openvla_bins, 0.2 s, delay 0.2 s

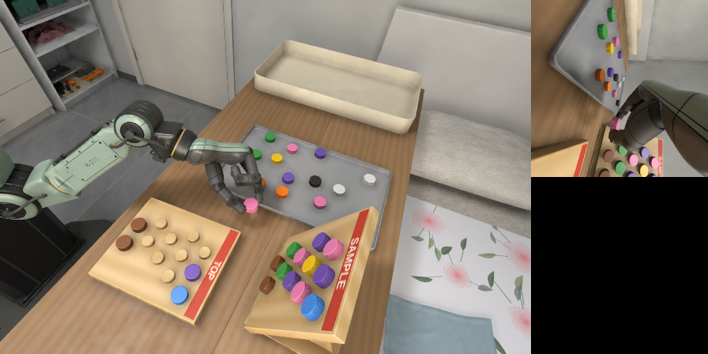R -34 51 608, 46 88 7, 81 -45 38, 13, tips 20 33 148, 21 77 150, 8 54 77, -13 51 68. Base. Camera 574, 5 -65 -76

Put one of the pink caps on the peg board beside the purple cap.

103 149 115 128 122 123 0 128 128 128 128 128 128 128 128 128 128 128 128 128 128 128
